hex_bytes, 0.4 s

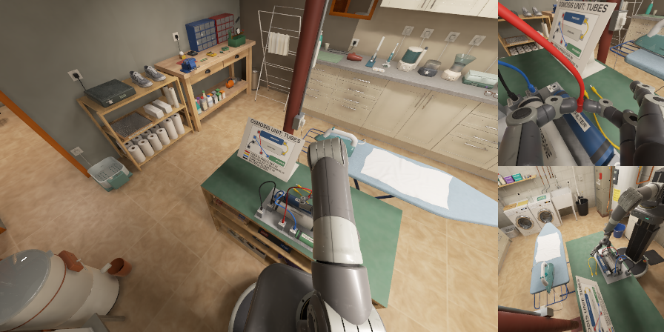R 319 852 505, -26 42 87, 96 3 28, 6, tips 0 -18 157, 30 94 176, 0 12 159, -30 95 176. Base. Camera 997, 0 76 65, 100 0 0

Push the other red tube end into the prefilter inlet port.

85E6C9979B4183965BFFF800800800800800800800800800800800800800800800
